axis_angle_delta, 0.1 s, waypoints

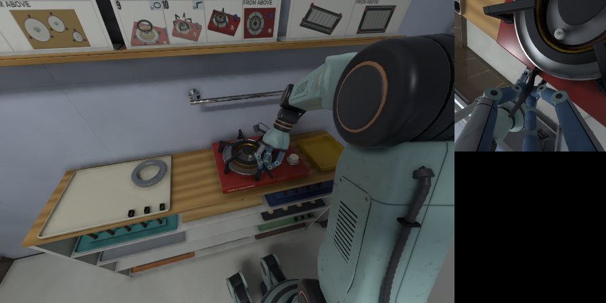R 352 -96 130, -19 39 -90, -19 -92 -36, 1, tips 0 -15 147, 3 4 145, -4 4 144. Base. Head -23 45. Camera 58 179 584, 65 -27 -71, -39 -92 0

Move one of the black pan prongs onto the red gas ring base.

position: 0.0 0.0 -0.1; rotation: -0.64 0.25 0.72 0.6; gripper: 0.3; thumb: 0.0 1.6 -0.8; index: -1.5 -1.1 -1.2; middle: 1.4 -1.0 -1.0
base: 0.0 0.0 0.0
head: 0.1 0.0
